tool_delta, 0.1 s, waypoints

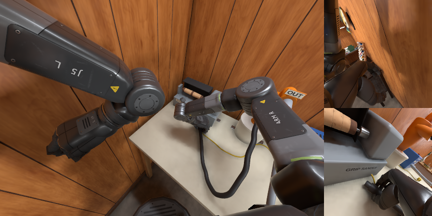R 230 623 438, 17 98 7, 99 -17 1, 19, tips 17 29 124, 20 64 126, 2 62 125, -13 57 121, -27 57 110. L -203 289 157, -40 91 9, 79 30 54, 50, tips 15 -14 124, 24 -79 125, 6 -80 125, -10 -40 66, -22 -39 60. Base. Head -9 46. Camera 1464, 0 72 69, 100 0 0

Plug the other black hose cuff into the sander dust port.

R503496468507501509485t506552469i499465483m502483492r501493497l500498500 L500500500500500500501t500500500i500500500m501499499r500500499l500500500 B500500500 E496497
